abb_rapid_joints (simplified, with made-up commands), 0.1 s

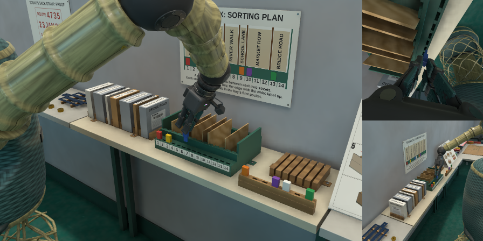R joints 131 30 42 110 -26 -51 -85, 634 -24 127, -26 42 -87, -85 -52 1, 11. Torso joints 511. Base. Camera 295 -976 585, 30 87 -40, 94 -33 -3
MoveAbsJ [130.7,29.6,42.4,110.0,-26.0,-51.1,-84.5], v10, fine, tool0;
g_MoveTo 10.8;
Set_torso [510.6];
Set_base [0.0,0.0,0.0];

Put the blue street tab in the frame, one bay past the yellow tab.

MoveAbsJ [129.4,28.8,42.3,110.7,-26.3,-48.7,-84.3], v150, fine, tool0;
g_MoveTo 0.0;
